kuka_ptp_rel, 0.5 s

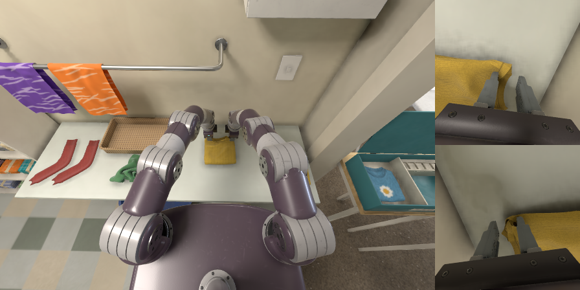R joints -11 71 30 34 -3 33 -76, 612 -84 35, 20 2 -98, -98 1 -20, 34. L joints -15 81 7 50 -2 31 -73, 612 46 36, 19 -3 -98, 98 -1 19, 34. Torso joints 815. Base. Head 0 57. Camera 15 0 877, 54 0 -84, 0 -100 0

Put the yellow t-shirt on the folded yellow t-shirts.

R: PTP_REL {A1 -0.49, A2 -1.22, A3 1.26, A4 0.01, A5 -3.26, A6 -3.66, A7 3.59}
L: PTP_REL {A1 -0.42, A2 -1.52, A3 1.04, A4 0.96, A5 -3.00, A6 -4.17, A7 2.99}
